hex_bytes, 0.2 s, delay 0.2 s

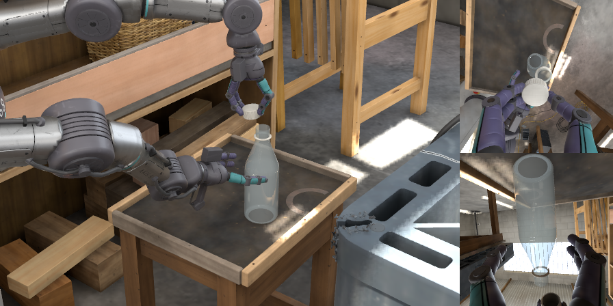R 24 664 1112, 75 29 59, -62 0 79, 72, tips 0 -41 96, 8 41 97, -8 41 97. L 34 562 1136, 11 99 0, 90 -9 -43, 21, tips 0 16 95, 8 -18 96, -8 -16 96. Camera 1261, 0 49 87, 100 0 0

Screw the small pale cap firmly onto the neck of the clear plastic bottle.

7AB83A8707D67E97F069E8008527FF8007B680A8007B680A800800800800800800ECE800800800800800800800800800
